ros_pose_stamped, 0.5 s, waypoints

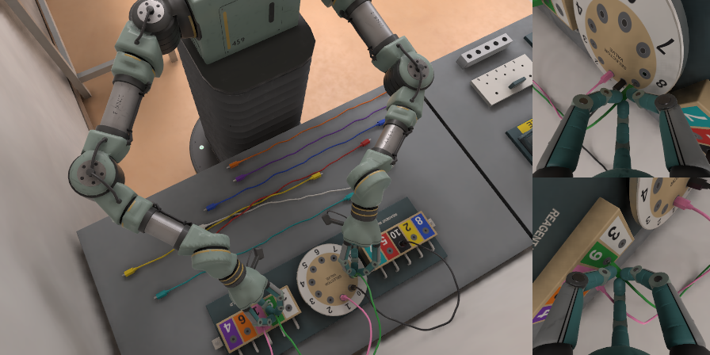R 713 -273 910, 71 26 -66, 62 22 75, 7, tips 0 -16 147, 8 2 144, -9 2 143. L 723 -50 910, 65 -39 -65, -55 35 -76, 7, tips 0 17 147, 9 -2 143, -9 -2 143. Base. Camera 716 -299 1868, -30 17 -94, 48 88 0
right_pose: {position: {x: 0.7129, y: -0.2735, z: 0.9095}, orientation: {x: 0.526, y: 0.744, z: 0.338, w: 0.235}}
right_gripper: {position: 0.0067}
right_thumb: {thumb_x: 0.0000, thumb_y: -0.0162, thumb_z: 0.1469}
right_index: {index_x: 0.0085, index_y: 0.0020, index_z: 0.1437}
right_middle: {middle_x: -0.0090, middle_y: 0.0021, middle_z: 0.1432}
left_pose: {position: {x: 0.7228, y: -0.0497, z: 0.9096}, orientation: {x: -0.442, y: 0.794, z: -0.361, w: 0.207}}
left_gripper: {position: 0.0070}
left_thumb: {thumb_x: 0.0000, thumb_y: 0.0170, thumb_z: 0.1472}
left_index: {index_x: 0.0085, index_y: -0.0018, index_z: 0.1429}
left_middle: {middle_x: -0.0087, middle_y: -0.0016, middle_z: 0.1427}
base: {forward: 0.0000, left: 0.0000, turn_left: 0.000}

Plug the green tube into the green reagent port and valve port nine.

right_pose: {position: {x: 0.7117, y: -0.2737, z: 0.8971}, orientation: {x: 0.525, y: 0.744, z: 0.338, w: 0.236}}
right_gripper: {position: 0.0000}
right_thumb: {thumb_x: 0.0000, thumb_y: -0.0145, thumb_z: 0.1465}
right_index: {index_x: -0.0023, index_y: -0.0008, index_z: 0.1380}
right_middle: {middle_x: 0.0023, middle_y: -0.0009, middle_z: 0.1369}
left_pose: {position: {x: 0.7214, y: -0.0496, z: 0.8974}, orientation: {x: -0.442, y: 0.794, z: -0.362, w: 0.207}}
left_gripper: {position: 0.0000}
left_thumb: {thumb_x: 0.0000, thumb_y: 0.0130, thumb_z: 0.1461}
left_index: {index_x: -0.0044, index_y: 0.0026, index_z: 0.1347}
left_middle: {middle_x: 0.0043, middle_y: 0.0028, middle_z: 0.1346}
